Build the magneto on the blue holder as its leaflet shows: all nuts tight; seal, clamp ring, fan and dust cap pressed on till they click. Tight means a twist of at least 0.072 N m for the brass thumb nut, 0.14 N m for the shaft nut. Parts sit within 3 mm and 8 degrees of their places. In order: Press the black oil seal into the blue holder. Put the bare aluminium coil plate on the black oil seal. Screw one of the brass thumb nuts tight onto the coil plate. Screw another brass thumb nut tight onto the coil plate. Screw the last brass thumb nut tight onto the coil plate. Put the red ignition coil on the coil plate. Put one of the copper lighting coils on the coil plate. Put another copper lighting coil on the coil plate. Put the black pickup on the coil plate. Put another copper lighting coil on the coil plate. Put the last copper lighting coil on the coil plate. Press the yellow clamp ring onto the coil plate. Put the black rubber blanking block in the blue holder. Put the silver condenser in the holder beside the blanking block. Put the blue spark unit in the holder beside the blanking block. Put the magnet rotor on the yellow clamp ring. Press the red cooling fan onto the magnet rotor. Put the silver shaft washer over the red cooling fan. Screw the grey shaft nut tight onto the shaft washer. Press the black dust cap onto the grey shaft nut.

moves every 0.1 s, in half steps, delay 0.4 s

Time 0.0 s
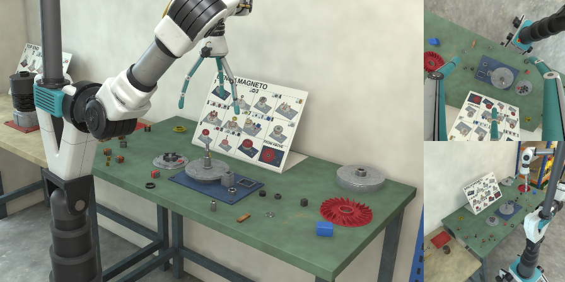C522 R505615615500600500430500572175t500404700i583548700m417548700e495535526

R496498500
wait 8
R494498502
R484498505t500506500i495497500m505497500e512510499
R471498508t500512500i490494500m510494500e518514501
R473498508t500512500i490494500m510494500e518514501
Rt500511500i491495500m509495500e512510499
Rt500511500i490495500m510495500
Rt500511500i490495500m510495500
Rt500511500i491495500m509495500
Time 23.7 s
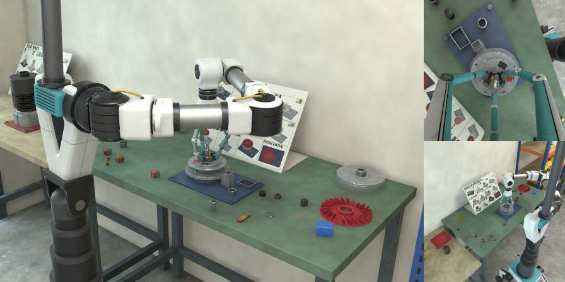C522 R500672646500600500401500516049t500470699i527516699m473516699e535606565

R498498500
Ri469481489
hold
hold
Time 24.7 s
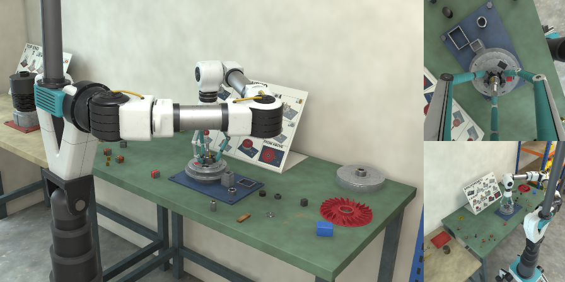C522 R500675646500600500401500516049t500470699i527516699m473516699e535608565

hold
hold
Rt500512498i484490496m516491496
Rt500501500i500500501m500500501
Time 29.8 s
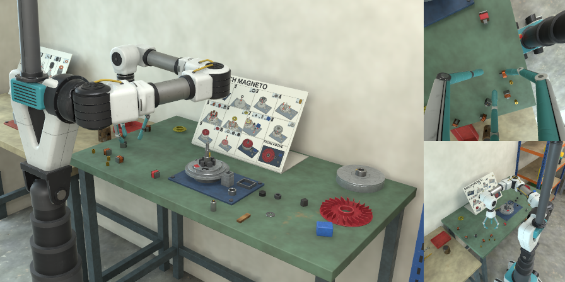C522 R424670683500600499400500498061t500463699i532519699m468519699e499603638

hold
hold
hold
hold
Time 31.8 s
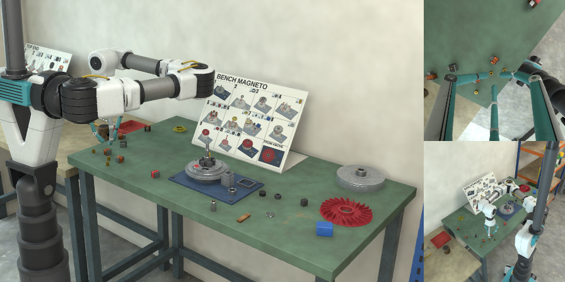C522 R410674679500600500449500414028t500479698i517510698m482510698e491607645

R497534488500440500500t500508499i492495498m508495498
Rt500492503i511506504m489506504
Ri508505503m492505503
Rt500493502
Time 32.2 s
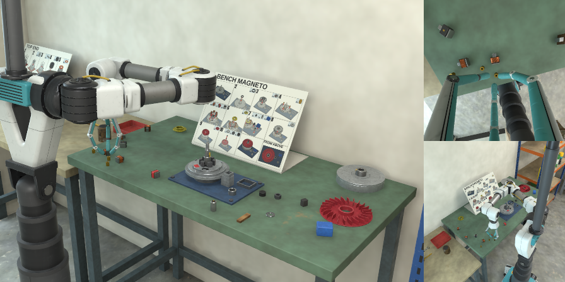C522 R410682673500600500514500401015t500484698i511507697m489507697e493611643

hold
hold
R498508500t500504500i496498500m504498500
R496518500
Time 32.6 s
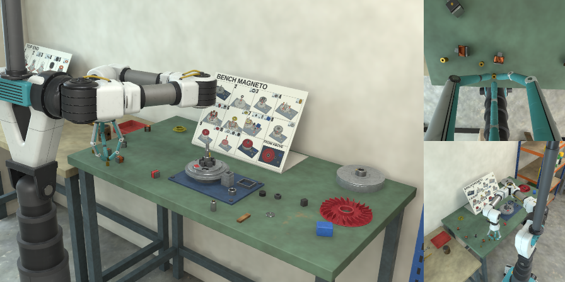C522 R410686671500600500539500408022t500482699i515509699m485509699e493614642

R496524500t500505500i496498500m504498500
R496522500t500504500i496498500m504498500
R498514500t500504500i496498500m504498500
Rt500504500i496498500m504498500
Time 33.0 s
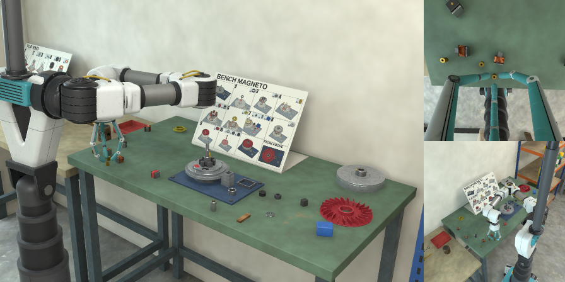C522 R410687672500600500539500408019t500484699i514508699m486508699e493614642

Rt500504500i496497500m504497500
Rt500501500i499499500m501499500
Rt500504498i494496497m506496497
Rt500507497i492495496m509495496
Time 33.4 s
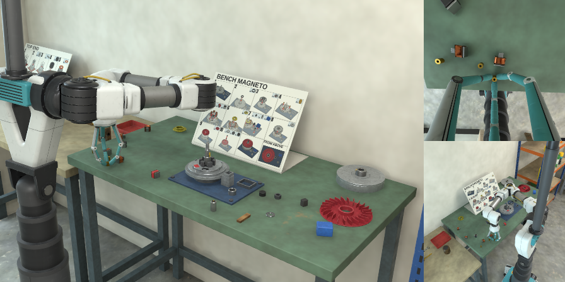C522 R410690672500600500539500408011t500488699i510506699m490506699e493616642

hold
Rt500505499i494496498m506496498
R500482496500494500500t500504499i496497498m505497498
R506454492500486500500
R525430479500468500500
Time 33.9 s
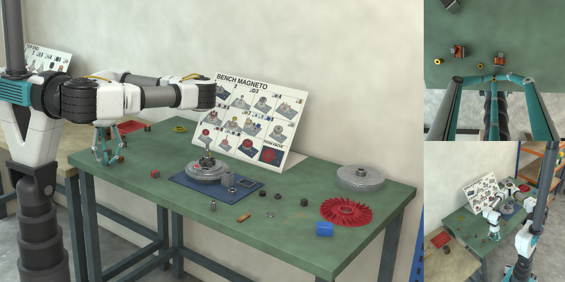C522 R410691672500600500539500408007t500489699i508505699m491505699e493616642

R557422459500448500500
R586426441500428500500
R605436428500416500500e566462342
R613444427500404498500t500505498i494496498m505496498e559468323
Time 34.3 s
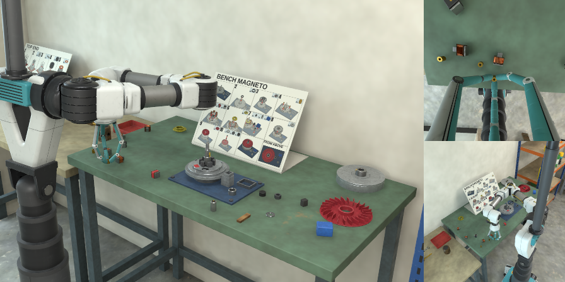C522 R411686671500600500544500410008t500489699i509505699m491505699e494615641

R614450429498396498500t500506498i493496498m506495498
R616454433498390498500i492495497m507495497
R616456435498386500500t500506498
R618458441498384498500i493495497m508495497
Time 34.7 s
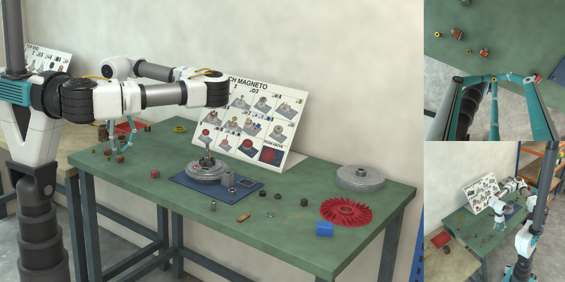C522 R426674661500600501576501435008t500489699i509505699m491505699e503607624

R620460445498384498500
R621464449498386498500
R627466452498392498500
R631470454498398498500
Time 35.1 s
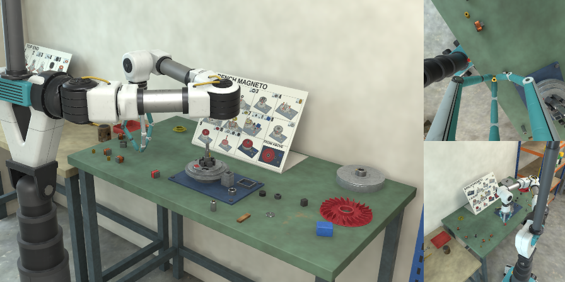C522 R446667650499600501600501494007t500489699i508505699m491505699e509605593

R633474456500406498500
R621494461500416498500
R594528472500432498500
R561562482498450498500
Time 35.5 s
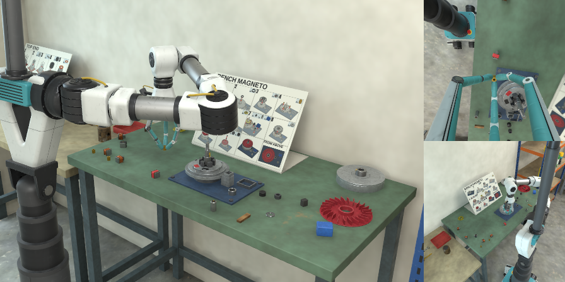C522 R468661641500600500583500556007t500489699i508505699m491505699e506605566

R531582492498470498500
R510578497t500504499i496496499m505497498
R500552498
hold
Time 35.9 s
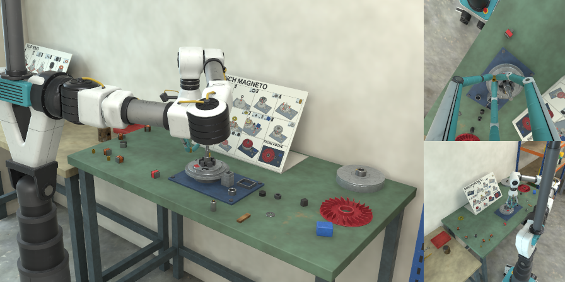C522 R488662635499600501549500587007t500489699i508505699m491505699e501605550

Ri495496498
hold
hold
R500500502
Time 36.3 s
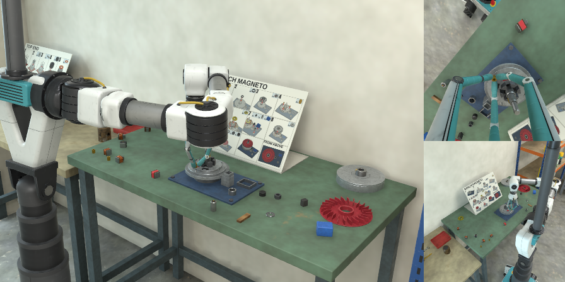C522 R491674634500600500541500591008t500489699i509505700m491505699e499606547

R502502504
hold
R498502502
R498506500
R496510500
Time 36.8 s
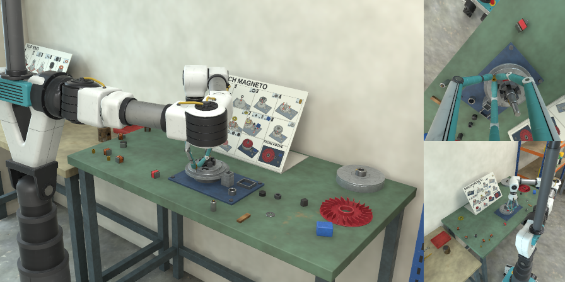C522 R491675635500600500541500591008t500489699i509505700m491505699e499606547

R498510500
R498508500
hold
hold
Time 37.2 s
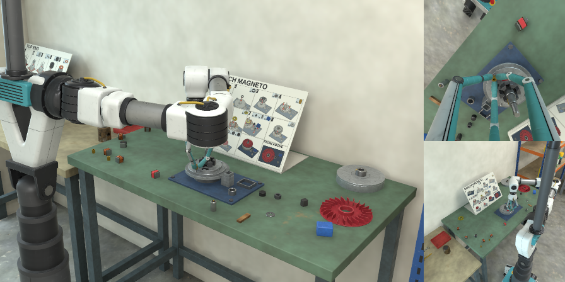C522 R491675635500600500541500591008t500489699i509505700m491505699e499606547

hold
R494498498512548495500t500508497i491495496m507495497
R492498494525594489500t500509496i489494495m509493496
R491498489535630488500t500511496i487494495m510493496e457492423
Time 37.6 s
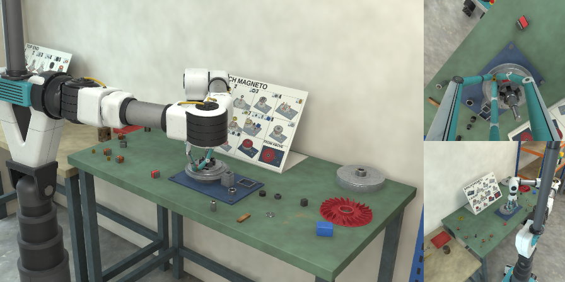C522 R491677635500600500541500591008t500489699i509505700m491505699e499606547

R489498491539640492500t500509497i489494496m509493497e456496425
R492498496534642502500t500509497i487493495m510492496e465498444
R494496498529642514500t500510497i486492494m511492495e478500469
R496498500525640522500
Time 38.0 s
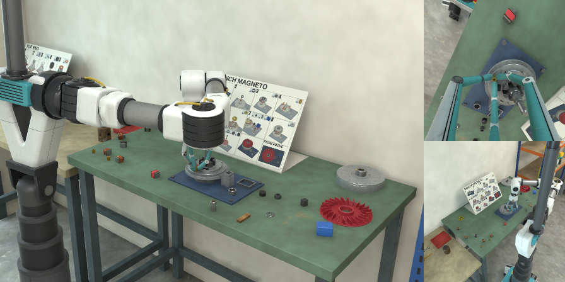C522 R491677635505600507567491573007t500490699i509505699m492505699e497605543

R496496500523640525500
R496496500521640525500
R496496500521642525500
R498496502521642525500
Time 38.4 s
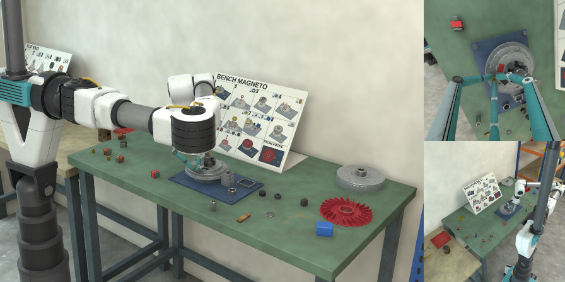C522 R491677635514597518598488487007t500490699i509505699m492505699e492605534

R498496502521642525500e498504494
R498496500521640525500
R498496500521640525500m509491496
R496496500521640525500
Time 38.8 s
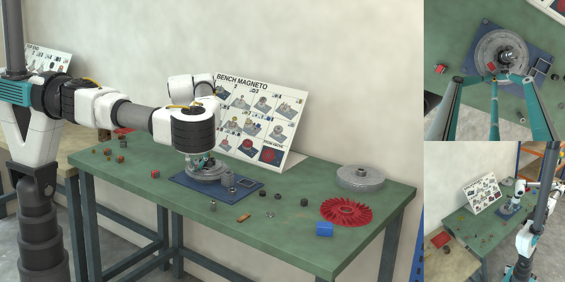C522 R491677635514597517565504424007t500490699i509505699m492505699e492605534

R496496500521642523500
R498496502521642523500
R498496502521642523500e496506492
R498496500523640525500
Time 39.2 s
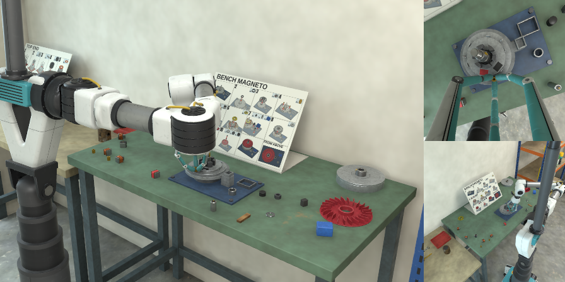C522 R491677635514598517487519403007t500489699i508505699m492505699e492605534

R498496500523640525500
R498496500521640525500i489491495m511491495
R498496502521642525500
R498496502521642525500
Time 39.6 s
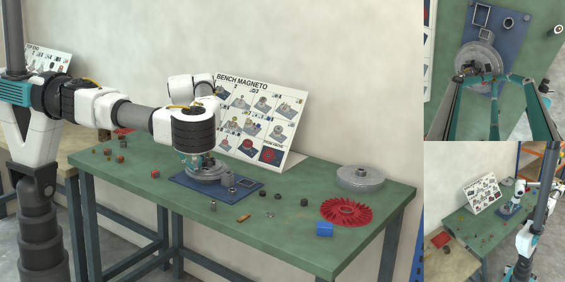C522 R491677635514597517418521447007t500490699i507505699m492505699e492605535

R498496500521642525500
R498496500521640525500e496504492
R498496500519634523500
R498496500515596517500
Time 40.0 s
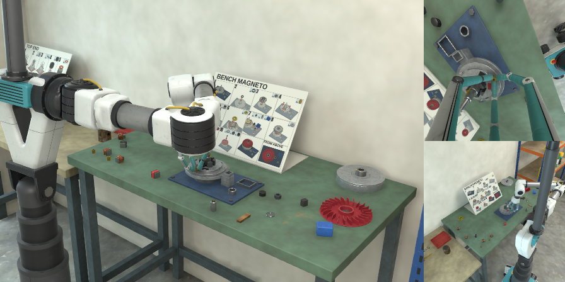C522 R491677635514597518408506538007t500490699i508505699m492505699e492605534

hold
hold
hold
hold
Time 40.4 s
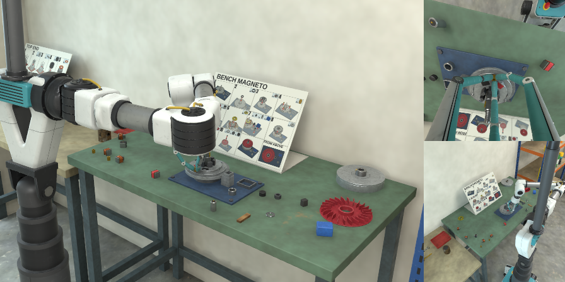C522 R491677635514597518459490591007t500490699i508505699m492505699e492606535

Rm510490495
R498496498498496498500t500505498i494496497m505495497
R498496498498486496500t500500499i500500501m501500500
R498494500492458492500t500499500i501500500m499500500
R496492500487416485500t500498500i501500500m498501500
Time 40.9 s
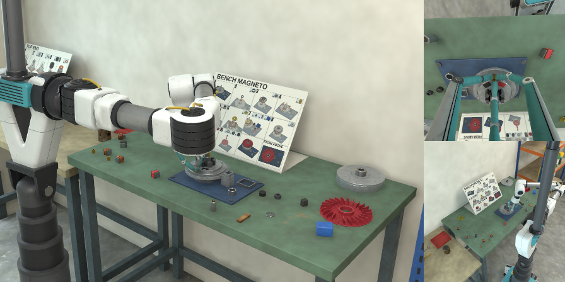C522 R491677635514597518466488593007t500490699i508505699m492505699e492606534

R496492500483382479500t500498500i501500499
R496494500481364475500t500498500i501500499m498501499
R496496498479358475500m499501500
R496496500480356473500m498501500e498506494
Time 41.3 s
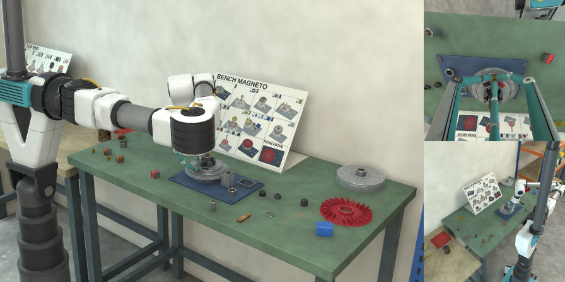C522 R491677635514597518453491588010t500489699i510507700m491506700e492606534

R498498500478356473500i501501500
R498496500480356473500t500499501i501501501
R496498498477356475500i501501501
R496498500479356475500
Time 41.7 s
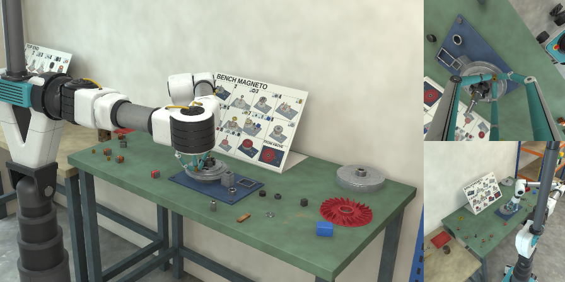C522 R491676635514597518402511519014t500486699i511507699m489507699e492605534

R496498500479356475500
R498498500480356473500
R498496500480356473500e496504494
R498496500480356473500
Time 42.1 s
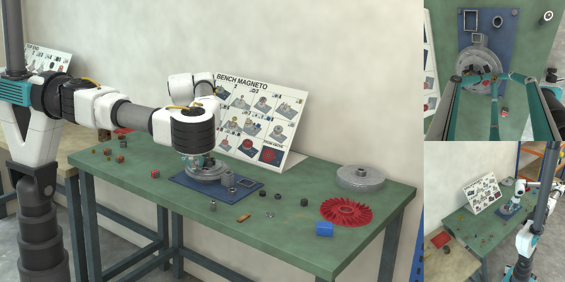C522 R491676635514597517418521447016t500485700i512508700m488508699e492605534

R496496500479356475500
R496498500479356475500
R496498500479356475500
R498498500480356473500
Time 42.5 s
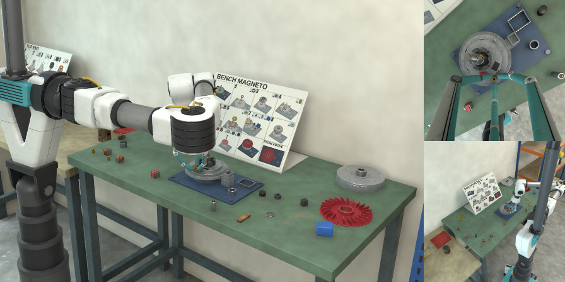C522 R491676635514597518490519402016t500485700i512508700m488508699e492605534

R498498500480356473500
R496498500480356473500e496504494
R496496500478356473500
R498496500477356475500
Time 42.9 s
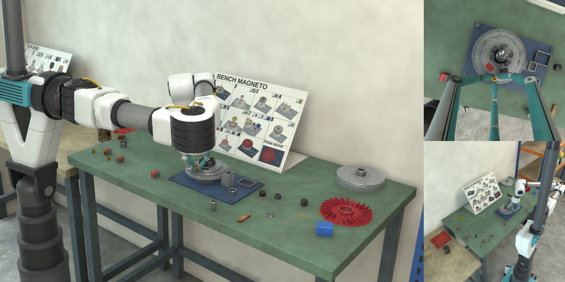C522 R491676635514597518569503427016t500485700i512508700m488508699e492605534

R498498500477356475500
R498498500479356475500
R496500500479356475500
R496502500480356473500
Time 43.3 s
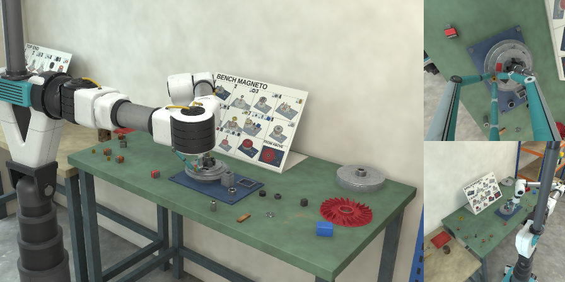C522 R491676635515597518597483515016t500485700i512508700m488508699e492605534

R496504500483380477500e496506496
R498502500489426485500
hold
hold
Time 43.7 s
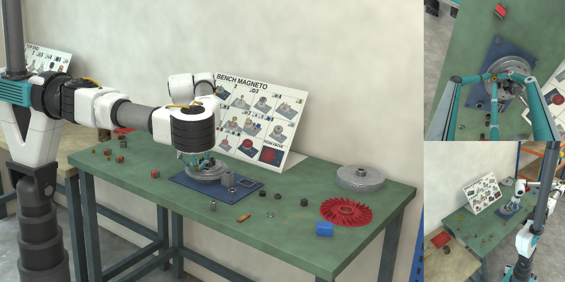C522 R491677635514597518559477578016t500485700i512508700m488508699e492604534

R496498500500498500500
hold
hold
R496498500500510502500t500503500i498498500m502498500
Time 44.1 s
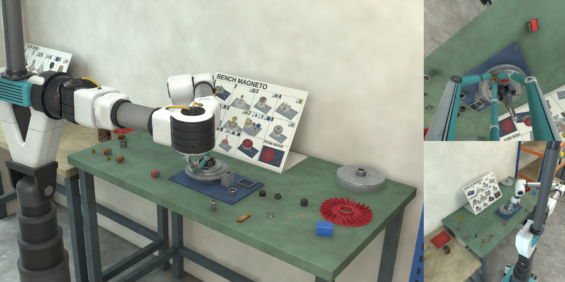C522 R491677635514597518519480596016t500485700i512508700m488508699e492605534

R496498502504526504500t500506500i496497500m504497500
R498498502509564511500i496497500
R498496500515602517500t500506500i495497500m504498500
R498496500519628523500t500504499i497499499m502498499
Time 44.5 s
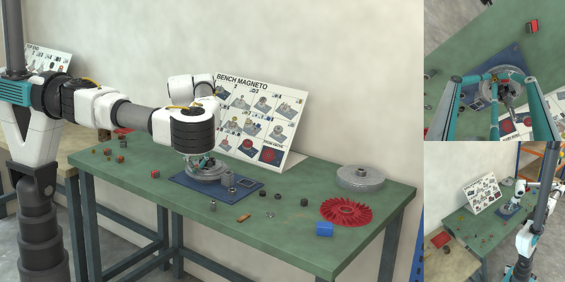C522 R491677635514597518519480596016t500485700i512508700m488508699e492605534

R496498500521638525500t500507497i491496496m507495497
R496498502523642525500t500511495i485493493m512491494
R496498500523644525500t500512495i484493493m513491494
R498496500523644525500e494504492
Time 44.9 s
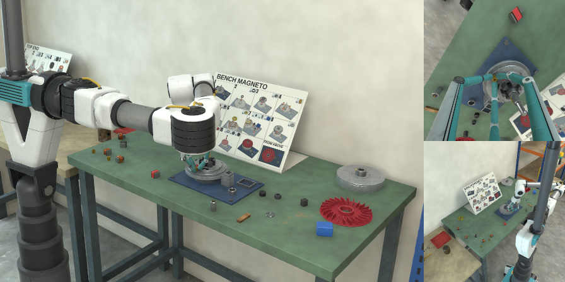C522 R491677635514597517565477573009t500490701i510505701m491506700e492605534

R498496500521644525500i485492494m512491495
R498496500521644525500m511491495
R498496500523644525500
R496496500523644525500
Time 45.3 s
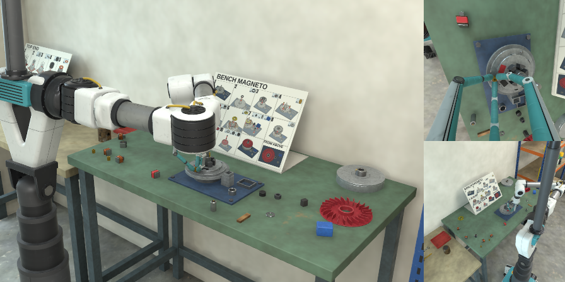C522 R491678635514597518599486497007t500491699i509505700m492506699e492605534

R496496500523644525500
R496496500521644525500e498504494
R498496500521644525500
R498496500523644525500m509490496
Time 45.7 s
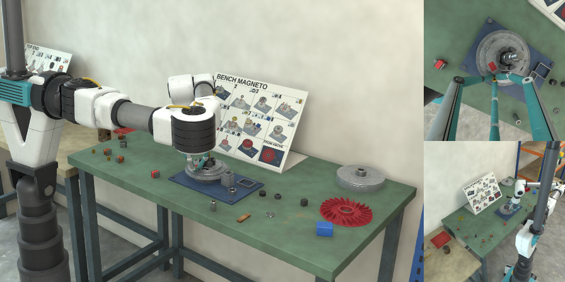C522 R491678635514597518572502430007t500490699i509505700m492506699e492605534

R498496500523644525500
R496496500523644525500
R496496500521644525500
R496496500521644525500e498506494
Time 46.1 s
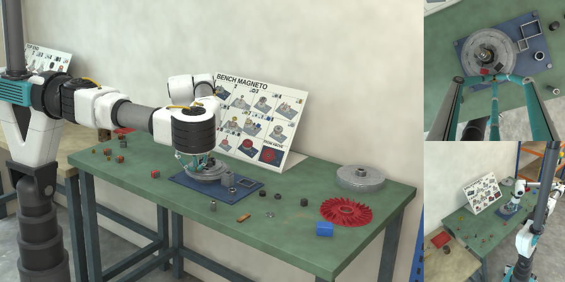C522 R491678635514597517494518402007t500490700i509505699m492506698e492605534

R496496500521644525500
R498496502523644525500i488492495m511491495
R498496502523644525500
R498496500523644525500
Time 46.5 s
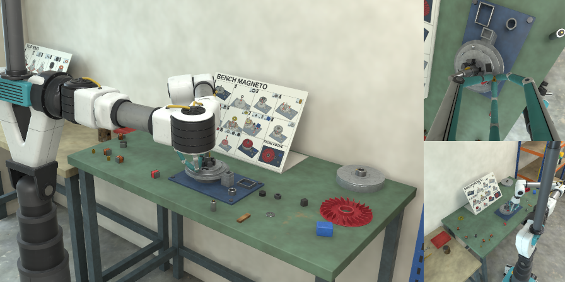C522 R491677635514597518421522443007t500490700i508505699m491505699e492605534

R498496500523644525500
R498496500521644525500e496502494
R498496500521638525500
R498496500515598519500
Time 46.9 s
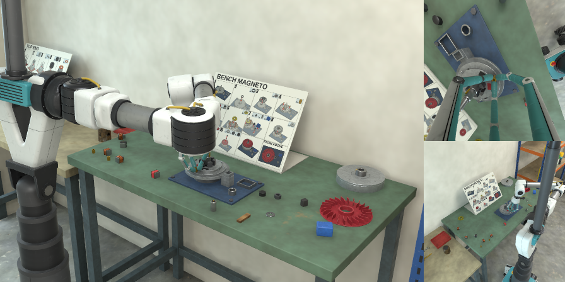C522 R491678635514597518404510525007t500490700i508505699m491505699e492605534

hold
R498496500504518502500
hold
Rt500510497i488493495m510490495
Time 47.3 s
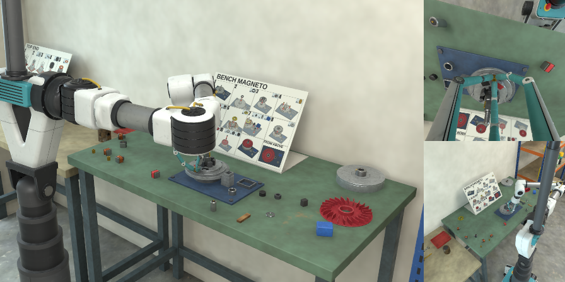C522 R491678635514597517453491588007t500490699i508505699m491505699e492605534

Rt500511496i487492494m512489494
R498496500498494498500t500506498i493496497m506495497
R498496500498486498500t500501500i499500500m500501500
R496494500492458492500t500499500i501500500m499501500
